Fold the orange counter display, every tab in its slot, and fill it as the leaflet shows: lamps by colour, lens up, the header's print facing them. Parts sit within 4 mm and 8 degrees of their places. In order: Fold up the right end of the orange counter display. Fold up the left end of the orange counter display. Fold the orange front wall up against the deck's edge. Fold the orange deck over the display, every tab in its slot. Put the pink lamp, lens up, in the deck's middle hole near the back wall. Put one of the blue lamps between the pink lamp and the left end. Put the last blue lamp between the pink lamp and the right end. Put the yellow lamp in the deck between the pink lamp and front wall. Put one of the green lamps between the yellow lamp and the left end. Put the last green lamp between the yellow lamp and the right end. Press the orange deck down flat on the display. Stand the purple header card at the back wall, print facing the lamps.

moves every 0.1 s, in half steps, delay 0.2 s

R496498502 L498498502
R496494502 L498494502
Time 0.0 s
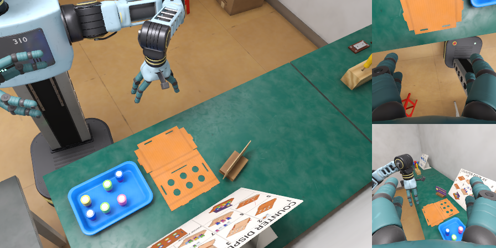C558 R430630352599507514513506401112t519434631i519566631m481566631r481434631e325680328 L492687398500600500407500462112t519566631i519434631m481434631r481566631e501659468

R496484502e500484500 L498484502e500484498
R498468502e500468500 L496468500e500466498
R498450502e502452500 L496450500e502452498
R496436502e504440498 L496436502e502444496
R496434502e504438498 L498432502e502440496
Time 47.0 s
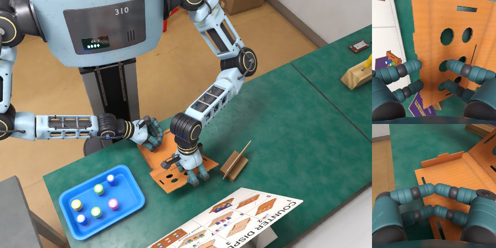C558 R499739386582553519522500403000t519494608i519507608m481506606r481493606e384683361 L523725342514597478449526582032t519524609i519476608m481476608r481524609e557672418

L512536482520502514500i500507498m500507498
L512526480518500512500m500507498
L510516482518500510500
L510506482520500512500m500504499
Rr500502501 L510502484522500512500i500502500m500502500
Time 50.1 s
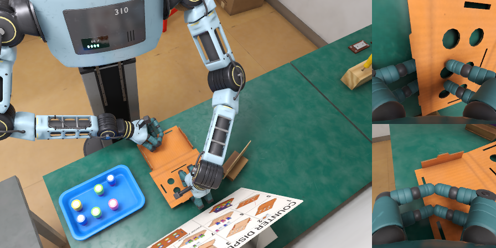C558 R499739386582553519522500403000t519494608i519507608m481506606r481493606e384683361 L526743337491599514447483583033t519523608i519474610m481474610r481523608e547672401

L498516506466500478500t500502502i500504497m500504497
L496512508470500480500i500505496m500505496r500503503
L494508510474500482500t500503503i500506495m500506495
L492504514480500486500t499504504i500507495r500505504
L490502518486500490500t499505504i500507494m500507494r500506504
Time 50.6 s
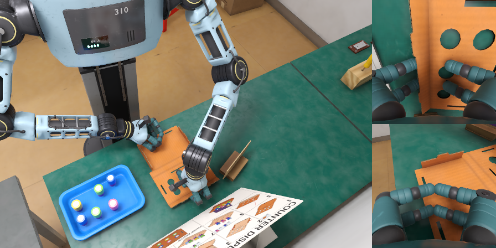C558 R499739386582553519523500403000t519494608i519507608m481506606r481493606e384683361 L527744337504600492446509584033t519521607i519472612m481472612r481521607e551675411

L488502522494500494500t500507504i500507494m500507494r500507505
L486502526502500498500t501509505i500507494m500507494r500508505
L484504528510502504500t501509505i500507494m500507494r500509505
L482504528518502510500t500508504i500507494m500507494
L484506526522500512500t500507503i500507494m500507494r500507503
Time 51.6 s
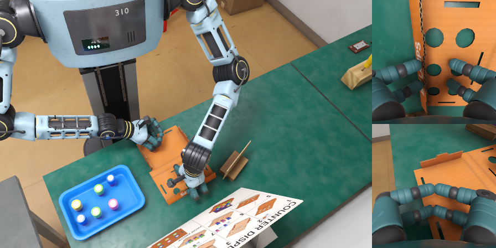C558 R499739386582553519522501403000t519494608i519507608m481505605r481493605e383683361 L524743342499600502446498584035t518528612i519477607m481476608r481528612e551675412

Rm500501502 L492516512i500504499m500503499r500497498
Rr500501502 L496512506i500502502m500501502
Li500500503m500500503r500499499
Rm500501502 Li500498504m500499504
Rr500500502 Li500496505m500497505
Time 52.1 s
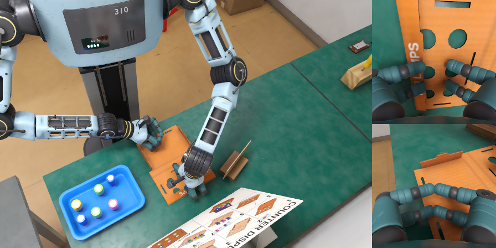C558 R499739386582553519522500403000t519494608i519507608m481505605r481493605e384683361 L522745344494599510446489584026t518524609i519482604m481481604r481524609e550675409

Li500495505m500496506
Li500494505m500495506
Rm500502503 Li500493506m500495507
Rr500499503 Li500492506m500494507
Li500491506m500493507
L500514502504500502500i500490506m500492507
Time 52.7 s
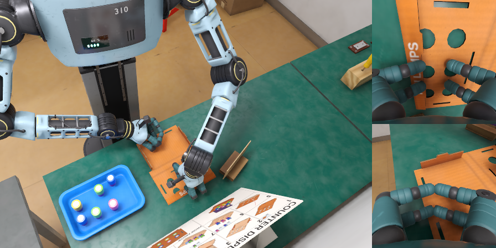C558 R499739387582553519522500403000t519494608i519507608m481505605r481493605e384683361 L522744344494599509446489584027t518524609i519481606m481480606r481524609e550675409

Li500489506m500492507
Rm500502503 Li500488506m500491507
Rr500498503 Li500487506m500491508
Li500487506m500490508
Rm500503503 Li500486506m500490508
Li500486506m500489508
Li500485506
Rr500497503 Lm500488508
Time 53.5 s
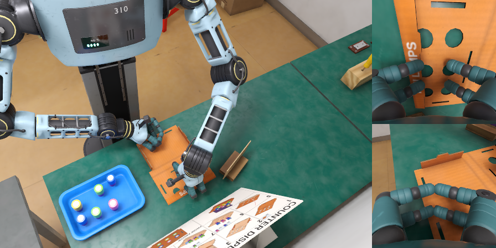C558 R499739387583553519523500403000t519494608i519507608m481506604r481493605e384683361 L522743344494599509447489584029t518524609i519479608m481478608r481524609e550675409

Li500485506
Rm500503503 Li500484506m500488508
hold
Li500484506m500487508
Li500484506
Lm500486508
Rr500496503
Ri500499499m500504503
Lm500485508
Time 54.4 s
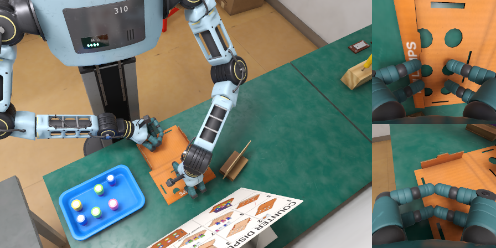C558 R499739387583553519523500403000t519494608i519508608m481506604r481493604e384683361 L522743344494599509446490584033t518524609i519475609m481478609r481524609e550675410

Rm500504504r500496504 Li500486506
hold
Ri500498499 Lm500484507
Li500487506
Rm500504504 Lm500484507
hold
hold
hold
Li500488506
Lm500485507
hold
hold
Rm500505504r500495504
Li500489506m500485507
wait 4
L504514496
L504502494i500490506
L508494490
L510490486
L512490482i500495502m500490503
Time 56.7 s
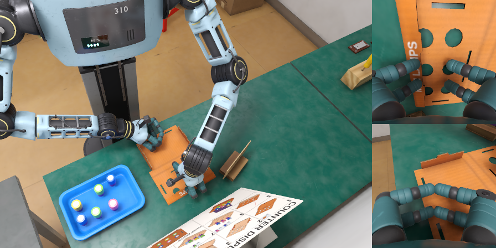C558 R499739387583553519523500403000t519494608i519508608m481506603r481493603e384683361 L522742344494599509447489584035t518524609i519473612m481472612r481524609e550675409

Rm500504504r500497504 L514492478504500502500i500497500m500494501
L516494472508500504500i500500499m500502497
L518498470514500508500i500502497m500507494
L514500474514500508500i500505496m500507494
L508500484i500505496m500505496
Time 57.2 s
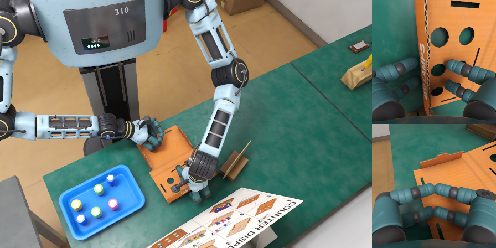C558 R499739386582553519522500403000t519494608i519508608m481506603r481492603e384683361 L525741340492599513447485583038t518524609i519470614m481469614r481524609e550673406

Rm500503504r500498504 L504500494504500502500i500504497
hold
hold
hold
Rr500499504 L506506508506500504500
Rm500502504 L512512514510502508500
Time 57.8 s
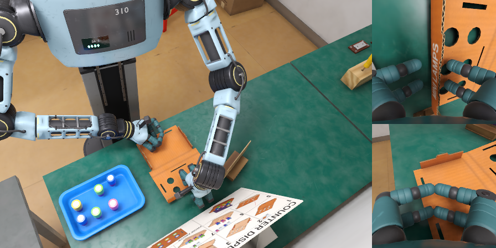C558 R499739386582553519522501403000t519494608i519508608m481506603r481492603e384683361 L527741337489598518447479582032t518524609i519476609m481475610r481524609e547671400

L510514520512502510500
Rm500502504r500499504 L500514520
L492510524506500504500e496512512
Rm500502504 L486502526
L486486524496500498500
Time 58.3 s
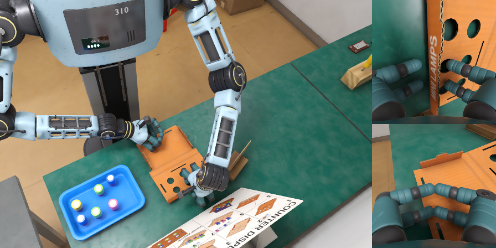C558 R499739386582553519522501403000t519494608i519508608m481506604r481492604e384683361 L528743340485596524449472581032t518524609i519476609m481475610r481524609e547671400

Rm500501504r500500504 L488472520486500492500
L490464516480500488500
L490462516480500488500
L490464516480500488500
L488464518482500488500
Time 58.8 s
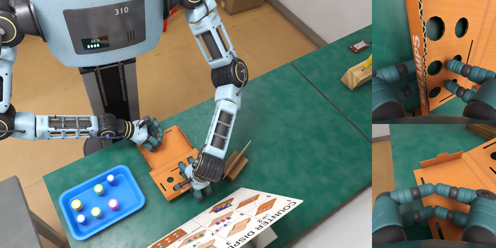C558 R499739386582553519522501403000t519494608i519508608m481506604r481492604e384683361 L525739344488598518448478583032t518524609i519476609m481475609r481524609e550673407

Rm500501503 L486462522482500490500
L484460526484500490500i500501499
Rr500501503 L482456532486500492500
L478452538490500494500m500501499
Ri500498499 L471452544494500496500
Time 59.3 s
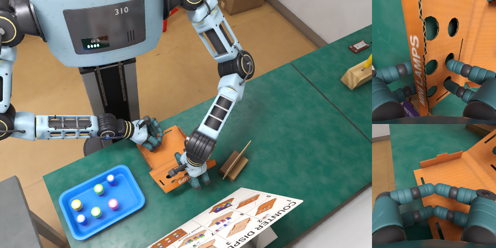C558 R499739386582553519522501403000t519494608i519508608m481506604r481492605e384683361 L523732348497600504447494585033t518524609i519475609m481475610r481524609e556672415

Rm500500503 L469454550e510502526
L465458556i500502499
L461462562
L459470565
L457478569i500502499
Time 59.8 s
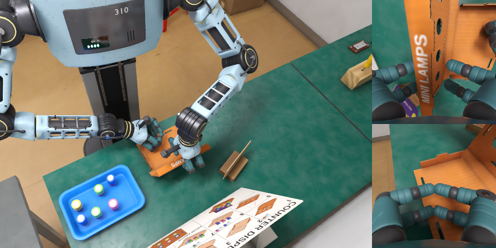C558 R499739386582553519522501403000t519494608i519507608m481506605r481492605e384683361 L517722357500600499447501585033t518524609i519475609m481475609r481524609e559672421

L457486569m500502499e510494520
L457494567e510492518
L459502563
L463510560i500502499
Rr500502503 L467514552
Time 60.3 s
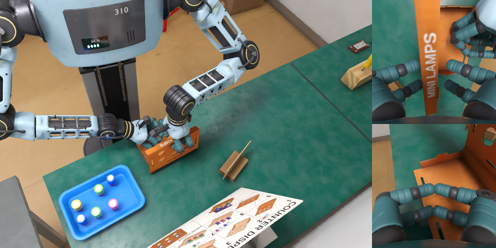C558 R499739386582553519522500403000t519494608i519507608m481506605r481492605e384683361 L509717371500600499447501585032t518524609i519475609m481476609r481524609e561671426

L471516544i500502499
L478514534
L484512524m500501500
Rm500499502 L492508514
hold
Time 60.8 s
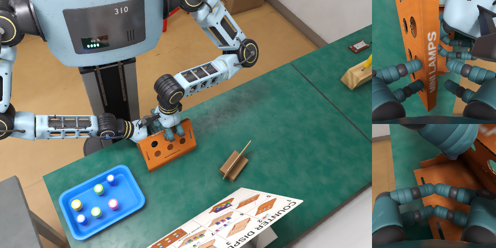C558 R498739386582553519522500403000t519494608i519507608m481506605r481493605e384682361 L502720381500600499447500585032t518524609i519476609m481476609r481524609e560672430

Li500501500
hold
hold
L502502498t500495500i500500501m500501500r500495500
L504502494m500500501
L506502492t500495500m500499500r500495500
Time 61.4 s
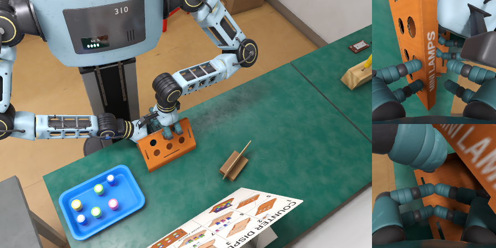C558 R498739386582553519522500403000t519494608i519507608m481506605r481493605e384682361 L501721383500600500447500585032t518524609i519476609m481476609r481524609e560673431

R498520498 L506502492t500499499i500502499m500502499r500499499
R498512498 Lt500499498i500505498m500505498r500497498
R496504500500502498500 Lt500498499i500506498m500506498r500496498
R490500508m500499502 L500502500t500498499
R480496518 L498504502t500498500
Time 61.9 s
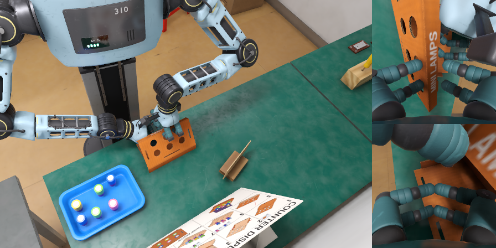C558 R498739386582554519522500403000t519494608i519507608m481506605r481493606e384682361 L502721382500600500447500585025t518519608i519478608m481478608r481519608e560672430

R454494535 L494506508t500498500i500503499m500503499r500498500
R427492549 L492510514
R403486547 L488516518498500498500t500498500i500503500m500503500
R390480537m500498499r500502499 L486522522496500498500r500498500
R388474519 L486530524494500496500t500502501i500500503m500500503r500503502
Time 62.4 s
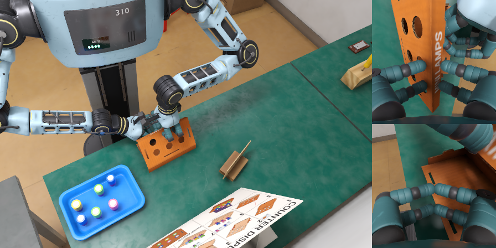C558 R492738391583553518522500402000t519494608i519507608m481507608r481493608e376682366 L501722382500600500447500585017t518516608i519482607m481482607r481515607e560673431

R392470505 L484538526492500496500r500503502
R406468495 L486542524488500494500t500502501i500499503m500499503
R424470493 L486544522486500492500i500499501
R452478493 L490544518484500490500
L490544514484500492500m500498502e500500494
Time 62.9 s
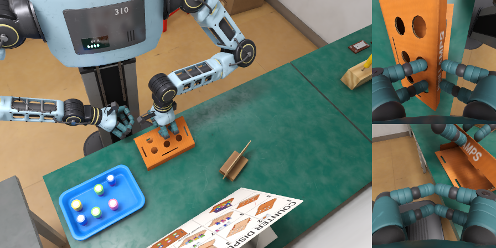C558 R470733394583553518521500402000t519494608i519507608m481506608r481493608e357671370 L499728387503600495447505584018t518517609i519483609m481484608r481517609e559674434

L490540510486500494500m500498502e514486462
L494536506488500494500m500498502e523472436
L498530504492500496500e521470432
L502524504494500496500i500501499e515472442
L502518502e509482460
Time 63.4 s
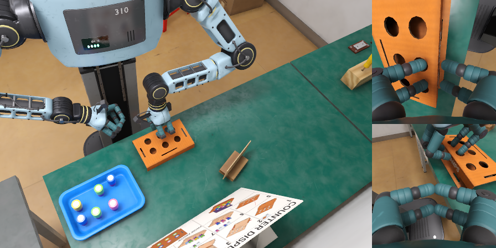C558 R464730393583553518522500402000t519494608i519507608m481506608r481493608e352666370 L496736389509598485448518583018t518517609i519482610m481483609r481517609e560673430

L502514502e504488476
L502514502e502494486
L502516502e500498492
hold
Li500500501
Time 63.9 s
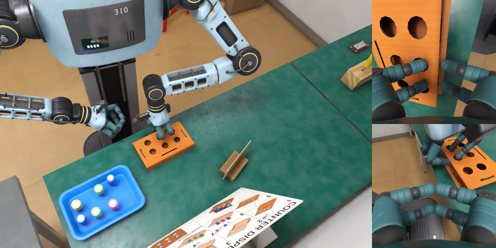C558 R464730393583553518522500402000t519494608i519507608m481506608r481493608e352665370 L497740389511598482448522583018t518517609i519483609m481483609r481517609e561670422

Li500499502m500498504
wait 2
Li500499503m500497505
hold
R502500504
Li500499503m500497505
hold
Li500499503m500497505
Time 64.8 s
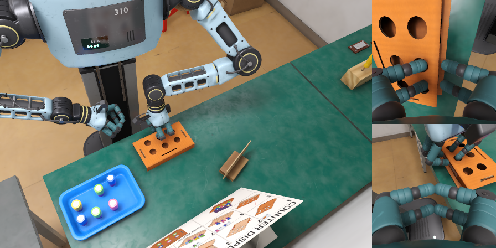C558 R464730394583553518522500402000t519494608i519507608m481506608r481493608e352666370 L497740389511598481448522583018t518517609i519483608m481483608r481517609e562669421

hold
Li500499503m500497505
hold
Rt500499502i500500502m500500502r500500502
Rt500487514i500512514m500512514r500488514 Lm500496505
Rt500465524i500535524m500535524r500465524 Li500498503
Rt500449519i500552520m500552520r500448520
Rt500455508i500547510m500548510r500452510
Ri500530500 Lm500496505
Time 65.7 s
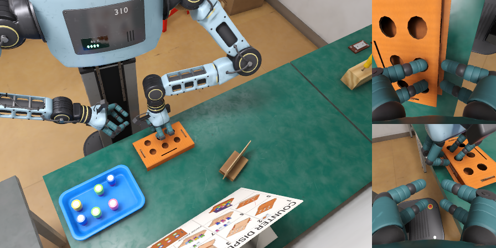C558 R464730394583553518522500402038t519472629i519526627m481525627r481475627e352666370 L497740389511598481448522583018t518517609i519483609m481483609r481517609e562669421

Rt500489499i500515498m500515498r500485498
Rt500495499i500506498r500494498 Lm500496506
Rt500498499i500502499r500498499
L502498502
L502472502i500498503
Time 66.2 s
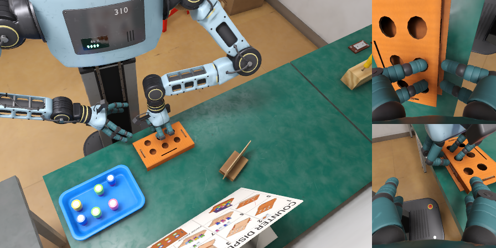C558 R464730394583553518522500402112t519434632i519566631m481565632r481434632e352666370 L497740389511598481448522583018t518517609i519483609m481483609r481517609e562669421

L504444500
L502422496i500501499m500499500
L504410482500498502500i500502498m500502496
L511398458498496504500m500503495
L517392438496496506500i500501498
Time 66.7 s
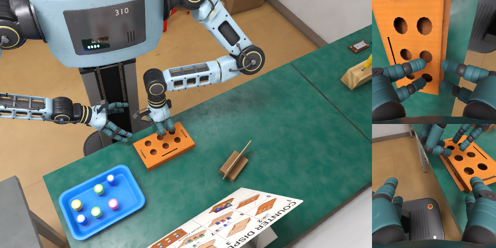C558 R464730394583553518522500402112t519434631i519566631m481566631r481434631e352666370 L497731389511598482448521583019t518517609i519482611m481480613r481517609e563667421

L521390424494496508500
L523390416494494508500
L523390412492494508500
L523388412492494508500
L521388414494494508500
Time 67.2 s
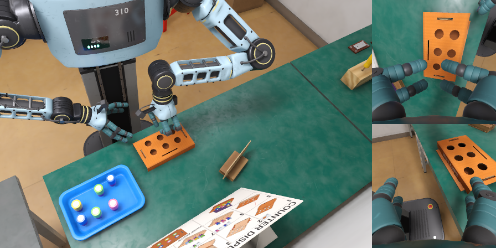C558 R464730394583553518522500402112t519434631i519566631m481566631r481434631e352666370 L501709375506598479444521580018t518517609i519483609m481483609r481517609e567659416

L525388418494494508500
L533386424492494508500
L547384439492494510500
L561384459492494510500
L576388485490494512500
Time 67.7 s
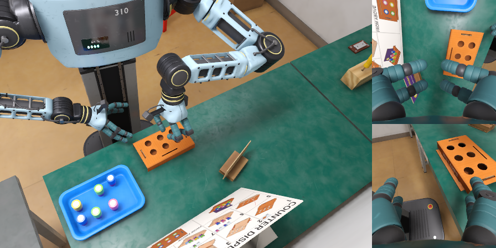C558 R464730393583553518522500402112t519434631i519566631m481566631r481434631e352666370 L506686357502597475439521576018t518517609i519483609m481483609r481517609e570649409

L590396513490492512500
L598406535490492512500
L601414549492492510500
L603416555492492510500
L601416555492492510500
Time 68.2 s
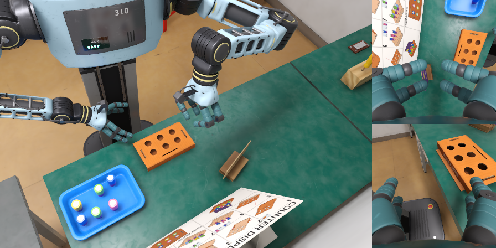C558 R464730394583553519522500402112t519434631i519566631m481566631r481434631e352666370 L523664356495595468433520572018t518517609i519483609m481483609r481517609e577638421

L578418535490490514500
L536426502486486520500
L496456474482482526500
L473502460480480528500
L482544478480482526500
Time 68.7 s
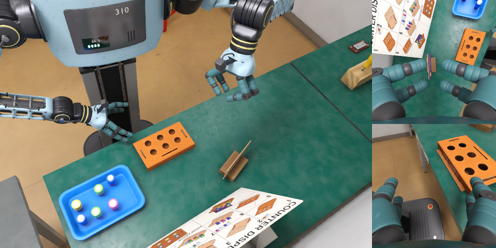C558 R464730394583553518522500402112t519434631i519566631m481566631r481434631e352666370 L539648363487591460426518565018t518517609i519483609m481483609r481517609e580626446

L516574512484486522500
L549588549486490518500
L573590567488492514500
L583592571490490512500
L585594563490490510500
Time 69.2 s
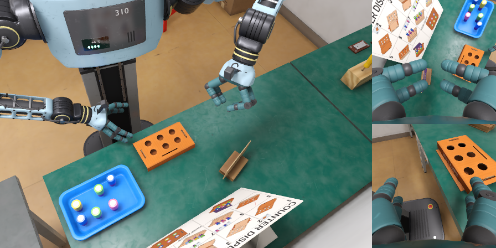C558 R464730394583553519522500402112t519434631i519566631m481566631r481434631e352666370 L540659362478583448417511554018t518517609i519483609m481483609r481517609e576619461

L581602551492490512500
L578612535490490512500
L570620517490488512500
L560626497490488512500
L548626481490488514500
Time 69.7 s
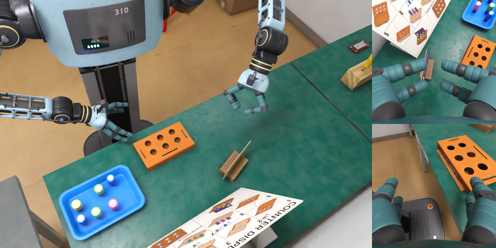C558 R464730394583553518522500402112t519434631i519566631m481566631r481434631e352666370 L557680372473576441413507548018t518517609i519483609m481483609r481517609e566608476

L540626469492488514500
L530608466492490510500
L520578474494494506500
L514552482496494504500
Re500500502 L508536486e506534484
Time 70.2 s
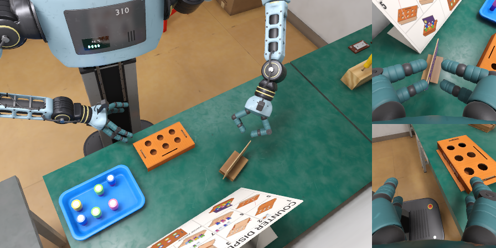C558 R464730394583553518522500402112t519434631i519566631m481566631r481434631e352666370 L567705368471568433409501541018t518517609i519483609m481483609r481517609e573621467

Re502498496 L504524490498498502500e502530492
hold
hold
L496502500
hold
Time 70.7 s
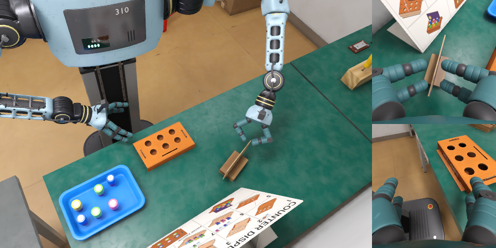C558 R464730394583553518522500402112t519434631i519566631m481566631r481434631e352666370 L569711365471566431408500539018t518517609i519483609m481483609r481517609e575628463

hold
Rt500508500i500493500m500493500r500507500
Rt500513500i500488500m500488500r500512500
Rt500512500i500488500r500511500
Rt500512500i500489500m500490500r500510500
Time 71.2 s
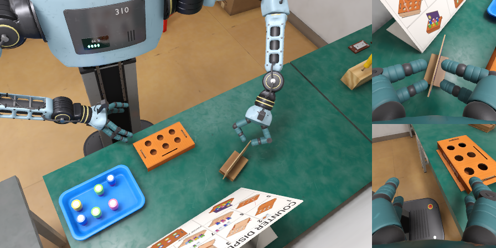C558 R464730394583553518522500402107t519439631i519562631m481562632r481437632e352666369 L569711365471567431408500539018t518517609i519483609m481483609r481517609e575628463

Rt500512500i500489500m500490500r500510500
Rt500512500i500489500m500490500r500510500
Rt500512500i500489500m500490500r500510500
Rt500505500i500489500m500490500r500510500
Rt500505500i500496500m500490500r500510500
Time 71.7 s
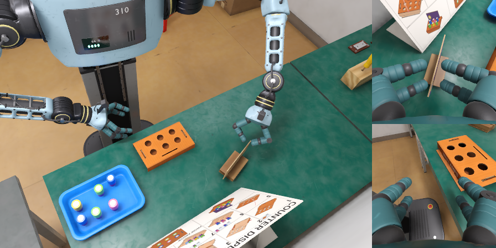C558 R464730394583553518522500402070t519458631i519545631m481546632r481453632e352666369 L569711365471567431408500539018t518517609i519483609m481483609r481517609e575628463

Ri500496500m500497500r500504500
Ri500497500m500496500r500504500
Rt500503499i500494499m500496499r500504499
Rt500509499i500487498m500487498r500513498
Rt500503500i500496499m500496499r500504499
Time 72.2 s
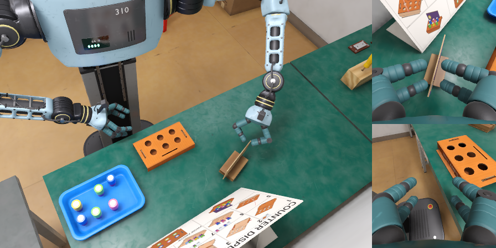C558 R464730394583553518522500402056t519465631i519537631m481537632r481463632e352666369 L569711365471567431408500539018t518517609i519483609m481483609r481517609e575628463

Rt500497500i500502500m500502500r500498500
hold
Rt500496500
hold
hold
